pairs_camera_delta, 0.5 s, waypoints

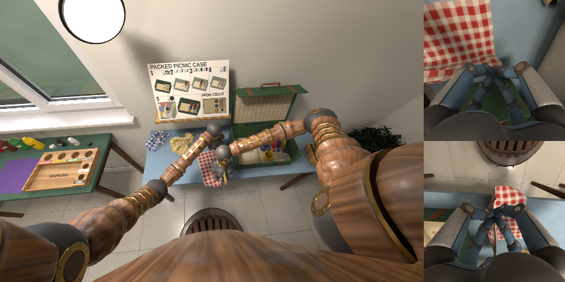R 58 213 915, 1 54 84, -82 -48 32, 6, tips 0 -13 174, 11 -3 173, -1 13 174, -12 1 174. L 22 31 1030, 3 33 95, -82 -54 21, 5, tips 0 14 174, 10 3 172, 0 -11 173, -9 -1 172. Base. Camera 1005, 0 -54 -84

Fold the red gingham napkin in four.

R: position x=-27 y=+18 z=+16 rotation rx=+0.1 ry=-2.0 rz=-3.0 grip=-6 thumb thumb_x=+0 thumb_y=+21 thumb_z=-15 index index_x=-29 index_y=+2 index_z=-23 middle middle_x=+1 middle_y=-31 middle_z=-25 ring ring_x=+32 ring_y=-1 ring_z=-25 | L: position x=-41 y=+20 z=+15 rotation rx=-3.7 ry=-1.9 rz=-3.0 grip=-5 thumb thumb_x=+0 thumb_y=-21 thumb_z=-15 index index_x=-28 index_y=-3 index_z=-24 middle middle_x=+0 middle_y=+30 middle_z=-23 ring ring_x=+27 ring_y=+1 ring_z=-22 | base forward=+0 left=+0 turn_left=+0.0
